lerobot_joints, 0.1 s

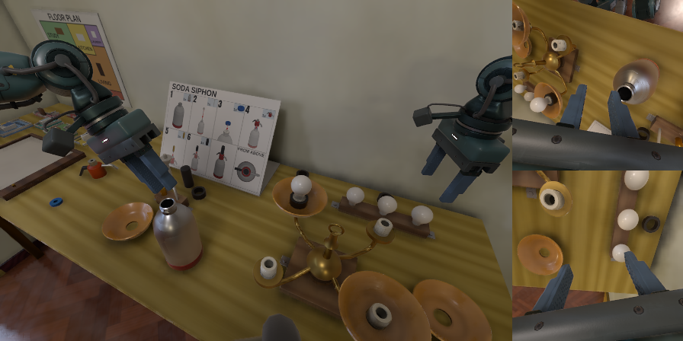R joints 119 55 -120 92 -74 83 -57, 490 -331 215, 1 0 -100, 100 -2 1, 70. L joints 124 61 -119 109 -47 73 23, 396 199 256, -13 -48 -87, 23 83 -50, 30. Torso joints 350. Base. Camera 115 8 528, 77 7 -63, 9 -100 0
{"right_j1.pos": 119.0, "right_j2.pos": 54.8, "right_j3.pos": -120.2, "right_j4.pos": 91.8, "right_j5.pos": -74.1, "right_j6.pos": 83.1, "right_j7.pos": -56.8, "right_grip.pos": 64, "left_j1.pos": 124.1, "left_j2.pos": 61.3, "left_j3.pos": -118.9, "left_j4.pos": 109.5, "left_j5.pos": -47.5, "left_j6.pos": 72.8, "left_j7.pos": 23.1, "left_grip.pos": 27, "t1.pos": 349.8, "forward.pos": 0.0, "left.pos": 0.0, "turn_left.pos": 0.0}

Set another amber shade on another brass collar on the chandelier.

{"right_j1.pos": 119.0, "right_j2.pos": 54.8, "right_j3.pos": -120.2, "right_j4.pos": 91.8, "right_j5.pos": -74.1, "right_j6.pos": 83.2, "right_j7.pos": -56.8, "right_grip.pos": 64, "left_j1.pos": 125.0, "left_j2.pos": 66.2, "left_j3.pos": -122.5, "left_j4.pos": 102.8, "left_j5.pos": -48.7, "left_j6.pos": 77.3, "left_j7.pos": 16.5, "left_grip.pos": 27, "t1.pos": 349.5, "forward.pos": 0.0, "left.pos": 0.0, "turn_left.pos": 0.0}
